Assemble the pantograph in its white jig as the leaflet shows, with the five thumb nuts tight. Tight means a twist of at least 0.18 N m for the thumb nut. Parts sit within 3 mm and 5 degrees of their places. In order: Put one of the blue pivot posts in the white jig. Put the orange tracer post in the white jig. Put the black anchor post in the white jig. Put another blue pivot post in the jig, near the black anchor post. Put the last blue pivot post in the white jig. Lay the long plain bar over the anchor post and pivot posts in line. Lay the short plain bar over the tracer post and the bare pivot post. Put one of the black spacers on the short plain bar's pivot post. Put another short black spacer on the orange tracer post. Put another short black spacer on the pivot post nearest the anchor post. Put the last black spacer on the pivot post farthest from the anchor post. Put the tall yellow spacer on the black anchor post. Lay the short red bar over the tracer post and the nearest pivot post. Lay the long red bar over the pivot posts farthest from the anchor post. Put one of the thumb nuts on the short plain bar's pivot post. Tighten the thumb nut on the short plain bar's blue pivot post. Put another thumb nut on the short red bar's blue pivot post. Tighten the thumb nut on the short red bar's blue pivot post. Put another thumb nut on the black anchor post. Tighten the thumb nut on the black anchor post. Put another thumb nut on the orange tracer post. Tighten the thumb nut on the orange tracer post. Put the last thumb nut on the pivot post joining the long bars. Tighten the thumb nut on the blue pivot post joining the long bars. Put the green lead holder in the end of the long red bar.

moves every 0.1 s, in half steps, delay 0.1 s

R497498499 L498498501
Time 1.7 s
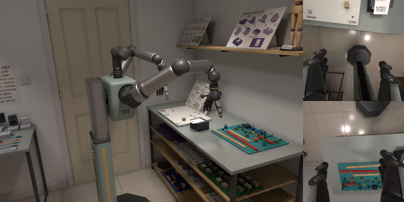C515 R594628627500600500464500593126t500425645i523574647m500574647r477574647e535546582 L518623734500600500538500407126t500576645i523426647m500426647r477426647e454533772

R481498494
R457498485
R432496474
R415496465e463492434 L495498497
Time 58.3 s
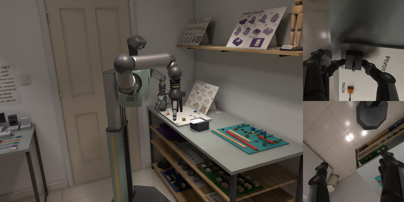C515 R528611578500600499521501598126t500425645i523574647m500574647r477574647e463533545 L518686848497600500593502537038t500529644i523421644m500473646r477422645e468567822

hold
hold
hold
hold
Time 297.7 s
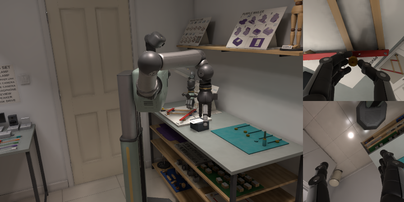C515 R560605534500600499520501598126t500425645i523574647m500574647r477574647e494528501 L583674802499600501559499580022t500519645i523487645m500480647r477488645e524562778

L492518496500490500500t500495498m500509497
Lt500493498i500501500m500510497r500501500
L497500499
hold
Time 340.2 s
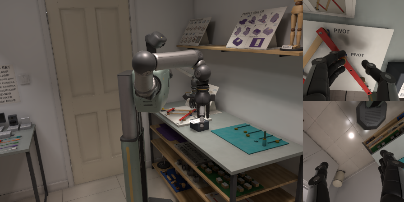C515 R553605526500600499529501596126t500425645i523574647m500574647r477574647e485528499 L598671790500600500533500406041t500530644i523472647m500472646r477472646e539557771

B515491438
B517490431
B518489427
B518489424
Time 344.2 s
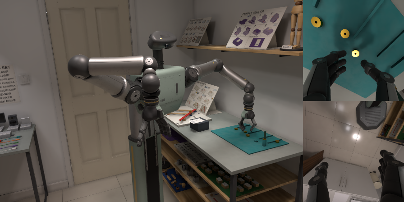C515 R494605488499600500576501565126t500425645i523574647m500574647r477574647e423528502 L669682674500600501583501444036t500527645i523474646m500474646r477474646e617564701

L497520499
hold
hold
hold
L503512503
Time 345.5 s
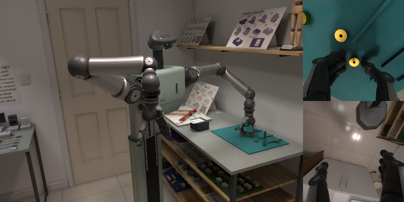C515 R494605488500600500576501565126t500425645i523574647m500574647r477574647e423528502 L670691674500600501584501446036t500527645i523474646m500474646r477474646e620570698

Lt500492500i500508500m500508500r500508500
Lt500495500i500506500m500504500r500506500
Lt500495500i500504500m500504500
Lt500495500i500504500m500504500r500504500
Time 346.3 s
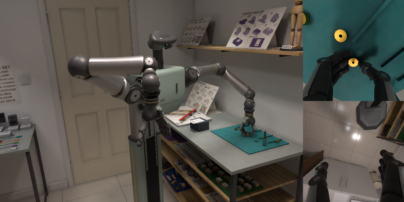C515 R494605488499600500576501565126t500425645i523574647m500574647r477574647e423528502 L671692674500600501584501446022t500520645i523482646m500480647r477483646e620570698

L498478501t500490497i500505499m500510497r500504499
L498460501t500492498m500511497
L496444499t500493498i500502500m500512496
L496436499i500501500m500513496r500502500
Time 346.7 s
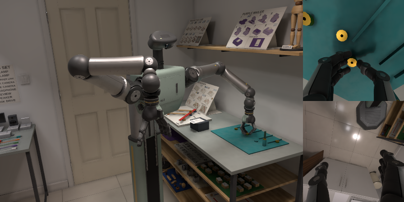C515 R495605488499600500576501565126t500425645i523574647m500574647r477574647e423528502 L671687675500600501584501446020t500516643i523487645m500478647r477487644e619567700

L496434501i500501500e482478516
L498444501
L498458501
L498476501500500500500
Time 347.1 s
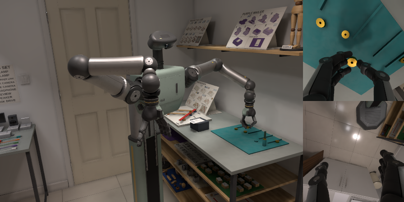C515 R494605488499600500576501565126t500425645i523574647m500574647r477574647e423528502 L670673674500600501584500446020t500516643i523489645m500478647r477489644e614561703

Lt500494498
hold
hold
Lt500495499r500499501 B498501503
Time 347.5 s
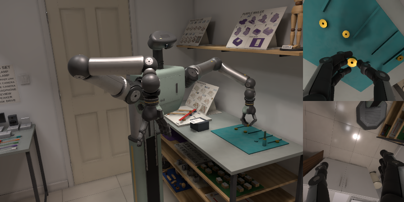C515 R494605488499600500576501565126t500425645i523574647m500574647r477574647e423528502 L670672674500600501584500446020t500516644i523489645m500479647r477489644e614560704

Li500499501 B492504512
Lm500512497 B482508524
Lm500511497 B473511538
Lt500494498m500509498 B464514549
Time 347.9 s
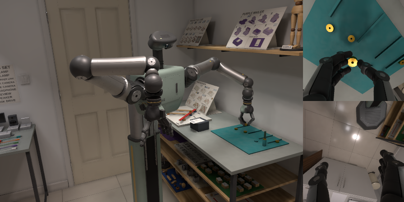C515 R498606490499600500573500568126t500425645i523574647m500574647r477574647e425528503 L667671683500600502586501449020t500517645i523488645m500480647r477488645e610560711

Lt500495499i500499500m500508498r500499500 B458517558
Lt500496499 B452519566
Lt500497499i500498500m500508498 B448519572
Lt500498499m500507498r500498500 B445520576
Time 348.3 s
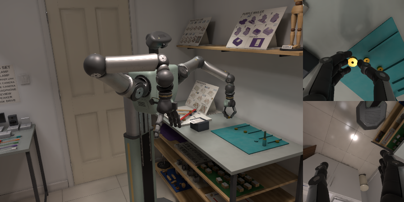C515 R514605515500600500558501581126t500425645i523574647m500574647r477574647e443528513 L642672737500600501594500467021t500518645i523487645m500480647r477487645e575560758

B446520576
B446520575
Lt500495498m500508497r500500501 B449519571
Lt500493498i500501500m500509497r500501500 B453518565
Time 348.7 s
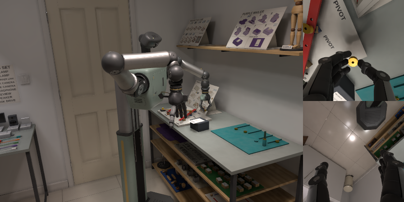C515 R527605544500600499538501592126t500425645i523574647m500574647r477574647e458528526 L601672790500600501599500489021t500519645i523486646m500480647r477485645e532560794

Li500502500r500502500 B460516556
Lt500493498 B467513546
Li500501500 B476510534
Lt500495498m500508498 B485506522
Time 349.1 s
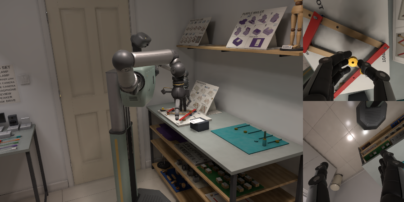C515 R531605566500600499523501597126t500425645i523574647m500574647r477574647e466528536 L565672820500600501600500505020t500518645i523487646m500480647r477487646e501560812

Lt500496499i500499500m500507498r500499500
hold
Lt500497499m500507498
Li500499500
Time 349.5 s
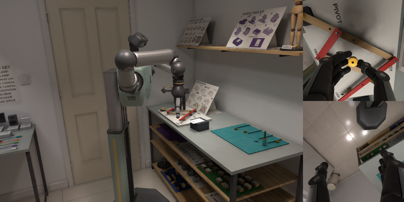C515 R532605569500600499521501598126t500425645i523574647m500574647r477574647e467528537 L560671824500600501600500508021t500518645i523487646m500480647r477486646e497561813

Lt500497499
hold
Lt500496499m500508498
hold
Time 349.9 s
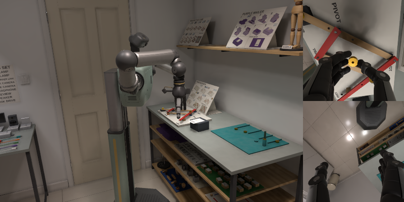C515 R532605569500600499521501598126t500425645i523574647m500574647r477574647e466528537 L560672824500600501600500508021t500519645i523486646m500480647r477486646e497560814

hold
L491498505500486500500
L484498514500474500500
L479496520500468500500m500506498
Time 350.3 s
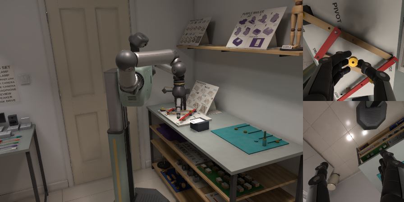C515 R532605569500600499521501598126t500425645i523574647m500574647r477574647e467528537 L559672825499600501599500514021t500519645i523486646m500481647r477486646e497560814

L479496520500466500500
L481498519500466500500
L482500516500468500500t500496499
L482500516500466500500
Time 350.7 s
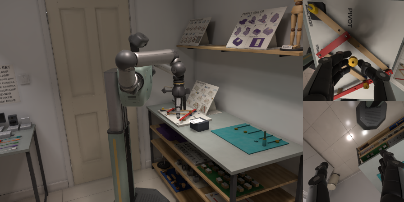C515 R532605569500600499521501598126t500425645i523574647m500574647r477574647e467528537 L555672830499600501592500538021t500519645i523486646m500480647r477486646e495559814

L480498517500466500500
L479498520500466500500
L481498519502468499500
L482500516502468499500
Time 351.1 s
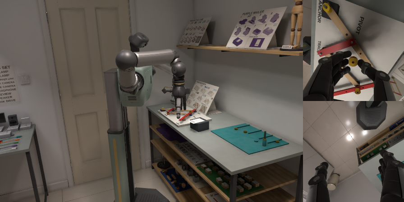C515 R532605569500600499521501598126t500425645i523574647m500574647r477574647e467528537 L552672833499600501582500558021t500519645i523486646m500480647r477486646e493558814

L480502517500466500500r500499500
L481502519499466498500
L481502519500468500500
L482504516500470500500
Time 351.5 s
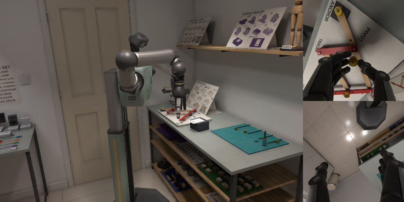C515 R532605569500600499521501598126t500425645i523574647m500574647r477574647e467528537 L548673837500600501565500576021t500519645i523486646m500480647r477486646e492557814

L484510514500472500500
L489516510500480500500
L491520505500490500500m500507498
L496512501
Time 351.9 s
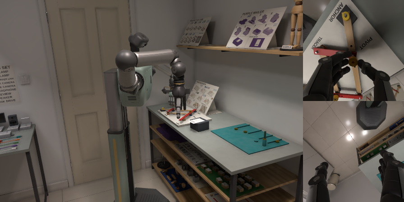C515 R532605569500600499521501598126t500425645i523574647m500574647r477574647e467528537 L545676841499600501548500588021t500519645i523486646m500480647r477485646e492558814

hold
hold
hold
L496498495500498500500
L496498493
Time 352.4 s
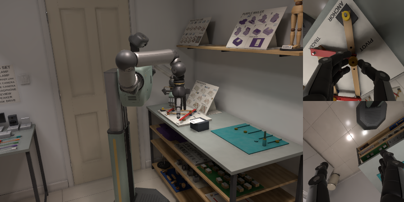C515 R532605569500600499521501598126t500425645i523574647m500574647r477574647e467528537 L545677841499600501547500588021t500519645i523486646m500481647r477485646e492558814

L496500495
L497502497
L497504499
L497504499
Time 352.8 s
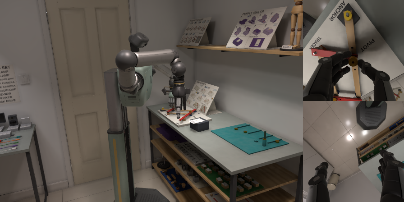C515 R532605569500600499521501598126t500425645i523574647m500574647r477574647e467528537 L544678840499600501546500589021t500519645i523486646m500481647r477485646e492558814

L497506499
L497506499
hold
hold
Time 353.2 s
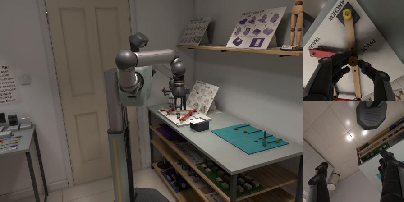C515 R532605569500600499521501598126t500425645i523574647m500574647r477574647e467528537 L544679840499600501546500589021t500519645i523486646m500481647r477485646e493559814

L497498497502540499500e498502501
L497500497502580499500
L499500498500596500500
L499498498500596500500
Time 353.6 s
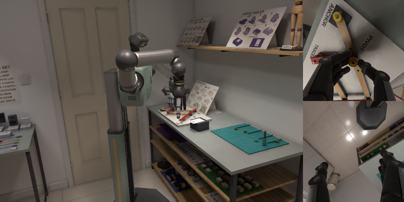C515 R532605569500600499521501598126t500425645i523574647m500574647r477574647e467528537 L544679840499600501576499565020t500519645i523486646m500481647r477485646e493558814

L499498498499596498500
L497498499500596500500
L497498499500596500500
L497498497500598500500e504496499
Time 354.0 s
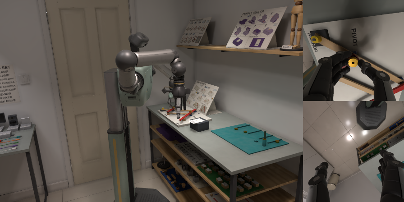C515 R532605569500600499521501598126t500425645i523574647m500574647r477574647e467528537 L545679840500600501600500508020t500519645i523486646m500481647r477485646e494557813

L497498497500598500500
L497498499499596498500
L497498499499594498500
L497498499500590500500t500497499m500504499
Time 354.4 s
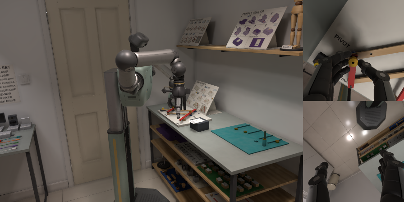C515 R532605569500600499521501598126t500425645i523574647m500574647r477574647e467528537 L544679840500600501575501433020t500519645i523486646m500481647r477485646e496555813

L497498499500558500500t500499500m500501500
L497498499500522500500t500501500m500499500
Li500499500r500499500
Lt500501500i500498500m500499500r500498500
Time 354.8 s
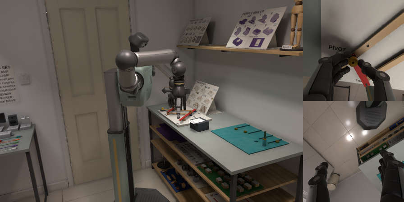C515 R532605569500600499521501598126t500425645i523574647m500574647r477574647e467528537 L544679840499600501547501412022t500520646i523486646m500480647r477485646e497554812

Lt500501500m500499500
Lt500504500i500496500m500497500r500496500
Lt500506499i500493500m500495499r500493500
Li500493501m500496500r500494501
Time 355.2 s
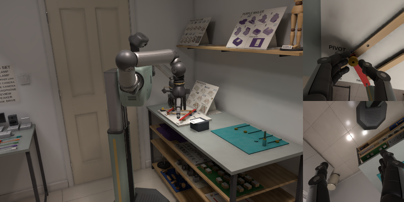C515 R532605569500600499521501598126t500425645i523574647m500574647r477574647e467528537 L544680840499600501547501412026t500522646i523483646m500478647r477482646e497554812

Lm500498500r500495501
Lt500501500i500497501
hold
hold
Li500499500
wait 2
L497498499500456500500
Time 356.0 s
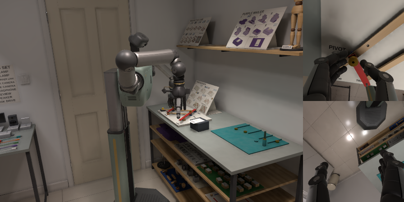C515 R532605569500600499521501598126t500425645i523574647m500574647r477574647e467528537 L544680840499600501547501412033t500526645i523476647m500475647r477477647e497554812

L500498500500412500500
L500498500502396499500e487514504
L498498501502394499500
L499498498500396500500
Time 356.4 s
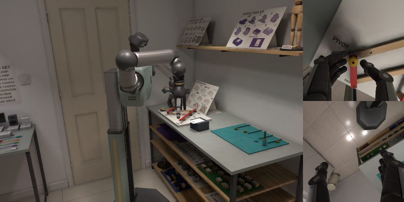C515 R532605569500600499521501598126t500425645i523574647m500574647r477574647e467528537 L544680840499600501585501447033t500526645i523476647m500475647r477477647e496555813

L497498499500396500500
L497498499500394500500
L498498501500394500500
L498498501500392500500e491516503
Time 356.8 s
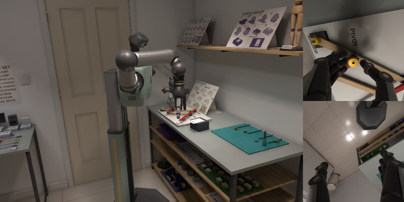C515 R532605569500600499521501598126t500425645i523574647m500574647r477574647e467528537 L544680840500600501595500531033t500526645i523476647m500475647r477477647e494558813

L497498499500392500500
L497498499500394500500
L497498499500394500500
L497498499500396500500
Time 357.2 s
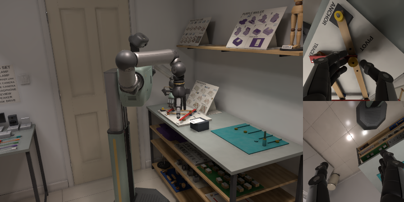C515 R532605569500600499521501598126t500425645i523574647m500574647r477574647e467528537 L544680841500600501544499590033t500526645i523476647m500475647r477477647e492560814

L497498499500394500500
L497498499500394500500
L497496499500394500500e494512502
L497498499500394500500
